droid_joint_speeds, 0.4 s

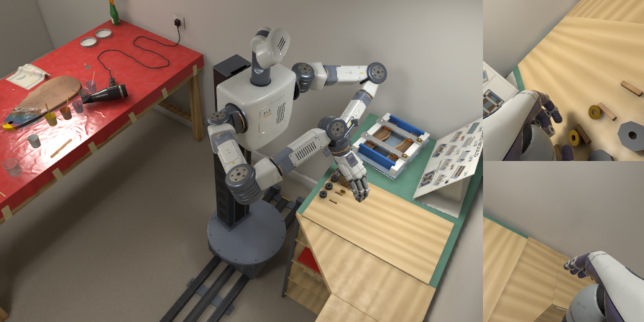R joints 102 30 -75 104 -110 97 -110, 551 -73 1222, 0 0 -100, 100 0 0, 96, tips 15 -12 123, 21 106 124, 4 106 125, -13 107 122, -28 104 102. L joints 76 63 -115 136 18 -69 96, 405 219 881, 0 0 -100, -100 -3 0, 20, tips 17 -22 106, 17 -71 108, 6 -44 74, -10 -40 66, -22 -39 60. Torso joints 742. Base. Camera 934 -936 2296, -49 46 -74, 68 73 1

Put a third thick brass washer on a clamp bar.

[0.00, 0.00, 0.00, 0.00, 0.00, 0.00, 0.00, 0.00, 0.000, 0.000, 0.000, 0.000, 0.000, 0.000, 0.000, 0.000, 0.000, 0.000, 0.000, 0.000, 0.000, 0.000, 0.000, -0.19, -0.08, -0.02, -0.17, -0.20, 0.08, 0.09, 0.79, 0.000, 0.000, 0.000, 0.000, 0.000, 0.000, 0.000, 0.000, 0.000, 0.000, 0.000, 0.000, 0.000, 0.000, 0.000, 0.000, 0.000, 0.000, 0.000]
